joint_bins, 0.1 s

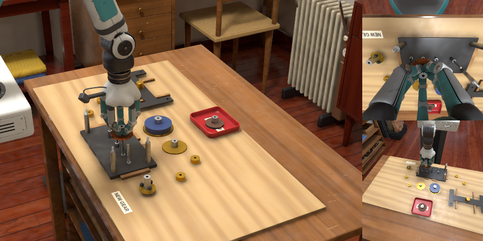R joints -6 26 134 -1 20 -29, 425 35 871, 0 0 -100, 81 58 0, 9, tips 0 -11 146, 13 -4 146, 8 11 146, -7 10 147, -11 -3 146. Torso joints 724. Base. Camera -70 -1248 1748, 39 75 -53, 89 -46 1

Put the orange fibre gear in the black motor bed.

128 130 128 128 127 128 27 128 128 128 128 128 128 128 128 128 128 128 128 128 128 128 128 128 128 128
